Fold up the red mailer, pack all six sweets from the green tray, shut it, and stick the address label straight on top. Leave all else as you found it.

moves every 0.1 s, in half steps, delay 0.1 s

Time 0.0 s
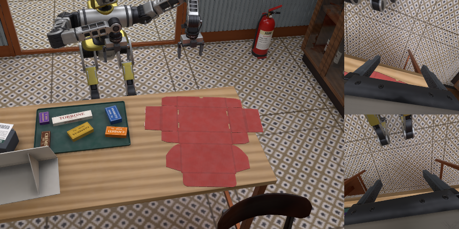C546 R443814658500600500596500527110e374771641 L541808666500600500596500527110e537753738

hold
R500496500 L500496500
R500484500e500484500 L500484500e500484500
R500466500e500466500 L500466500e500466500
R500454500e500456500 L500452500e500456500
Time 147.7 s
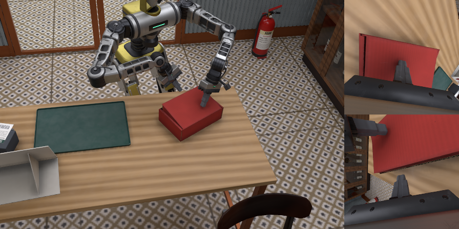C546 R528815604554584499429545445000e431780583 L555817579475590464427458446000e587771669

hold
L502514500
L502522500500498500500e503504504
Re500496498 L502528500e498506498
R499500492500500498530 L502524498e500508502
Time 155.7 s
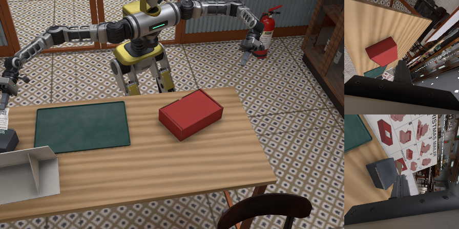C546 R335797540493547412497412453000e369774652 L604785621467556424536433435000e607771732

R619498498502484500500e500476528
R616500494502484500500e498470514
R616502494504482501500
R616500492504482501500
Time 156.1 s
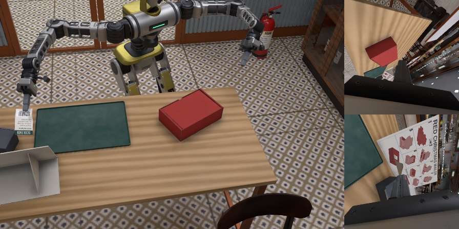C546 R360797539503549413503413451000e369768658 L604785621467555424536433436000e607770732

R614498490502484500500
R614500492502484500500
R616500492502484500500e503474477
R618500492502484500500e502488471
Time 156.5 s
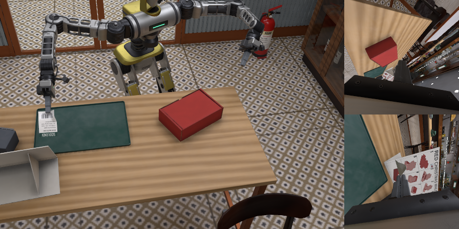C546 R385797537514551415510414450000e369759656 L604785621467556424536433435000e607770732

R618498494502482500500
R617498496502482500500
R615500498504484501500
R615500498502484502500
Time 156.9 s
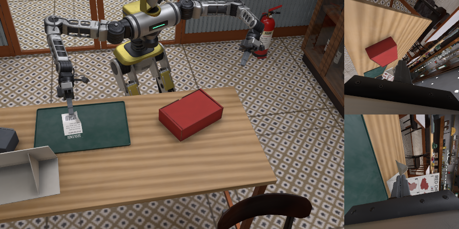C546 R407796536523552418515415450000e370758648 L604785622467555424536433435000e607770732

R615500502502484500500
R616498504502482500500
R616498508502482500500e517520437
R615500512502484500500e521522434
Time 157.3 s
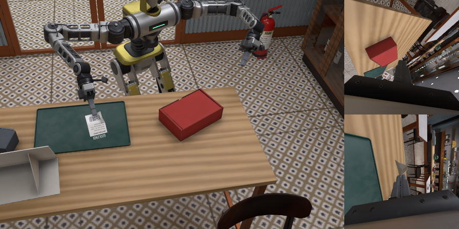C546 R436796536534554423523416451000e372760636 L604785621467556424536433435000e607770732

R613500515502484500500e527520432
R612498519502482502500
R612500523502482502500
R613500527504484499500
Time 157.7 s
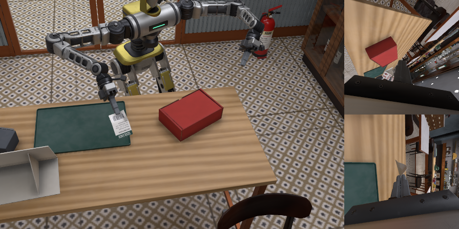C546 R460796539543556429530417453000e377764622 L604785621467556424536433435000e607770732

R611500531504484499500
R608500537502486500500
R607500542500490500500
R603498544500494500500
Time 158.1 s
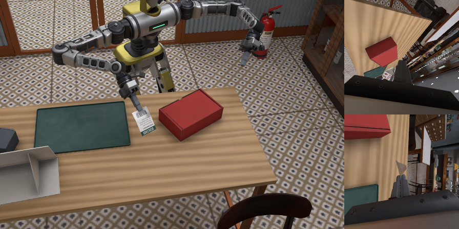C546 R485796547550557435535418455000e387768607 L604785621467556424536433435000e607770732

R599498547e578514435
R596498553e592510439
R595498557e601510444
R593500562e608512451
